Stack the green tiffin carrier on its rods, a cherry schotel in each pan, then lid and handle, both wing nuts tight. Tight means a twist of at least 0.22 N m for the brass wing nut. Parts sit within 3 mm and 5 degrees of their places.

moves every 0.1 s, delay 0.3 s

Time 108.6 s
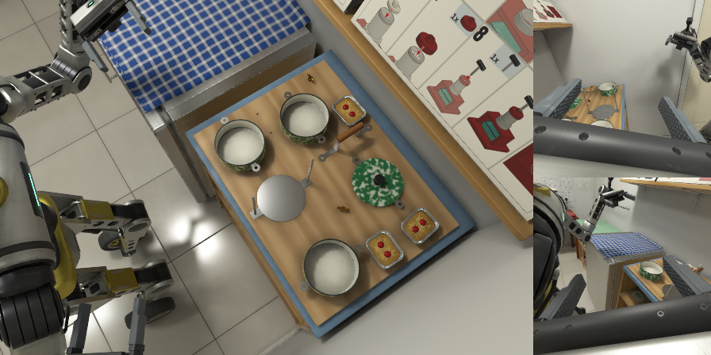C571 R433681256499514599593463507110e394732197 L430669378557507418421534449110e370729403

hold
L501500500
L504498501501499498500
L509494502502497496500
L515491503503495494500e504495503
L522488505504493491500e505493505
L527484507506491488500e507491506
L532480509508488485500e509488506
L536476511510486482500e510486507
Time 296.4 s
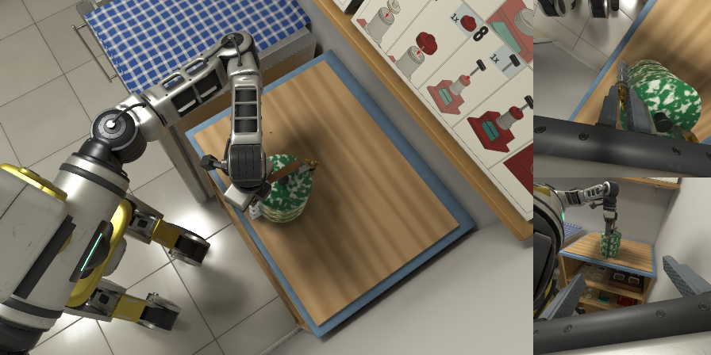C571 R413681211572514568568463437110e344732200 L493715313500600501564500577013e486680382

hold
L500501499499501500500
hold
hold
L500501499500499500528
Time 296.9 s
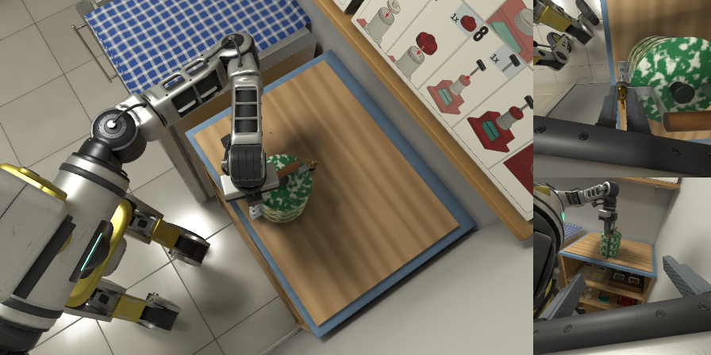C571 R413681211572514568568463437110e344732200 L493715313500600500597500526013e486680381

hold
hold
hold
L500500500500488500500
L500500500500466500500
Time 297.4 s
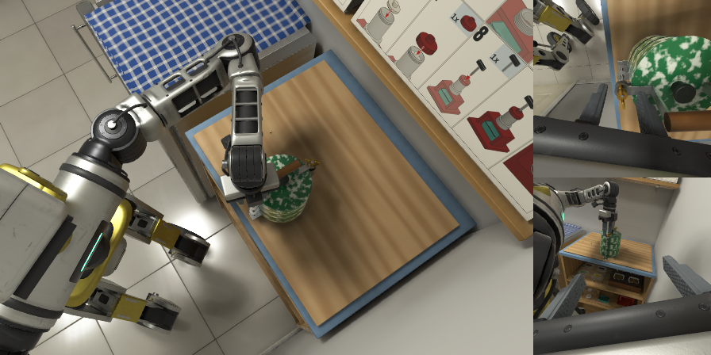C571 R414681210572514568568463437110e344732200 L493715313500600500596500526041e486681381

L500500500500450500500e500496501
L500500500500444500500
L500500500500443500500
L500500500500444500500
L500500500500444500500
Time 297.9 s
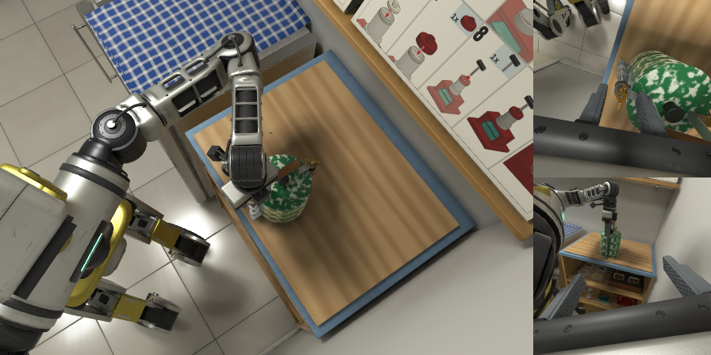C571 R414681210572514568568463437110e344732200 L493715313500600501570500571041e486680381

L500500500500444500500e498497502
L500500500500444500500
L500500500500444499500
L500500500500443500500
L500500500500443500500e498496502
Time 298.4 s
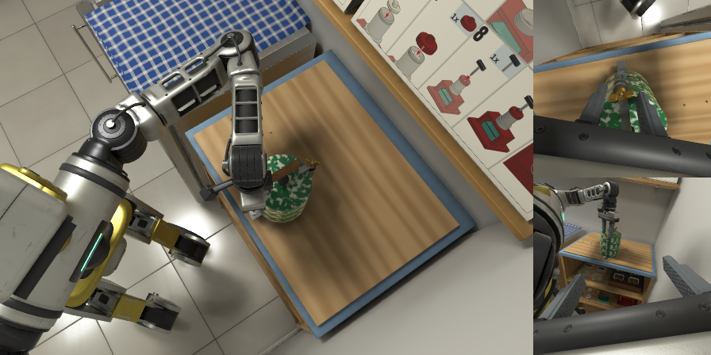C571 R414681210572514568568463437110e344732200 L493715313500600500474500597041e486679382

L500500500500444500500
L500500500500444500500
L500500499500444500500
L500500500500443500500
L500500500500443499500
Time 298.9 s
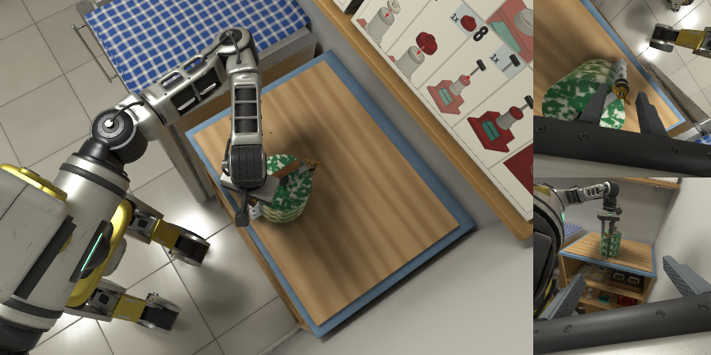C571 R414681210572514568568463437110e344732200 L493715313500600500404500527041e485677382

L500500500500444499500e499495500
L500500500500444500500
L500500500500444500500
L500500500500444500500
L500500500500444500500
